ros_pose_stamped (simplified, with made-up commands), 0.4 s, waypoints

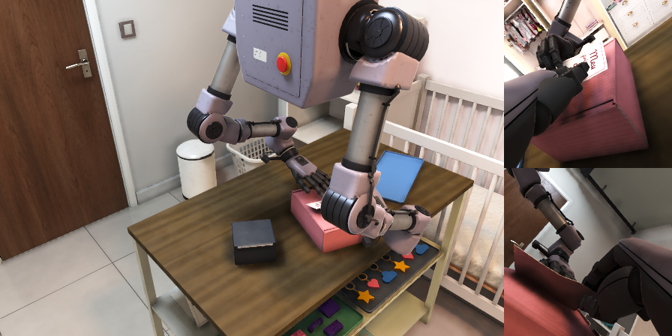R 181 -29 906, 11 86 -50, 7 50 87, 0, tips 16 43 123, 21 54 125, 5 53 124, -12 43 56, -28 40 51. L 151 116 850, 1 -31 -95, -10 95 -30, 29, tips 55 -104 74, 30 -143 97, 5 -153 102, -20 -145 98, -44 -122 85. Base. Camera -632 -725 1656, 48 71 -52, 82 -57 -3
right_pose: {position: {x: 0.1812, y: -0.0290, z: 0.9058}, orientation: {x: 0.057, y: 0.864, z: 0.499, w: 0.033}}
right_gripper: {position: 0.0000}
right_thumb: {thumb_x: 0.0156, thumb_y: 0.0429, thumb_z: 0.1234}
right_index: {index_x: 0.0211, index_y: 0.0543, index_z: 0.1249}
right_middle: {middle_x: 0.0050, middle_y: 0.0534, middle_z: 0.1240}
right_ring: {ring_x: -0.0118, ring_y: 0.0430, ring_z: 0.0560}
right_little: {little_x: -0.0277, little_y: 0.0399, little_z: 0.0512}
left_pose: {position: {x: 0.1514, y: 0.1159, z: 0.8500}, orientation: {x: 0.051, y: -0.987, z: 0.155, w: 0.004}}
left_gripper: {position: 0.0294}
left_thumb: {thumb_x: 0.0551, thumb_y: -0.1038, thumb_z: 0.0742}
left_index: {index_x: 0.0303, index_y: -0.1429, index_z: 0.0973}
left_middle: {middle_x: 0.0050, middle_y: -0.1534, middle_z: 0.1017}
left_ring: {ring_x: -0.0201, ring_y: -0.1448, ring_z: 0.0976}
left_little: {little_x: -0.0443, little_y: -0.1220, little_z: 0.0851}
base: {forward: 0.0000, left: 0.0000, turn_left: 0.000}

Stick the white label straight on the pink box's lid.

right_pose: {position: {x: 0.1811, y: -0.0292, z: 0.9057}, orientation: {x: 0.057, y: 0.864, z: 0.499, w: 0.033}}
right_gripper: {position: 0.0002}
right_thumb: {thumb_x: 0.0164, thumb_y: 0.0496, thumb_z: 0.1207}
right_index: {index_x: 0.0202, index_y: 0.0488, index_z: 0.1231}
right_middle: {middle_x: 0.0050, middle_y: 0.0502, middle_z: 0.1225}
right_ring: {ring_x: -0.0116, ring_y: 0.0427, ring_z: 0.0560}
right_little: {little_x: -0.0273, little_y: 0.0395, little_z: 0.0513}
left_pose: {position: {x: 0.1516, y: 0.1126, z: 0.8311}, orientation: {x: 0.051, y: -0.987, z: 0.153, w: 0.004}}
left_gripper: {position: 0.0299}
left_thumb: {thumb_x: 0.0549, thumb_y: -0.1039, thumb_z: 0.0743}
left_index: {index_x: 0.0304, index_y: -0.1428, index_z: 0.0974}
left_ring: {ring_x: -0.0197, ring_y: -0.1442, ring_z: 0.0977}
left_little: {little_x: -0.0448, little_y: -0.1219, little_z: 0.0851}
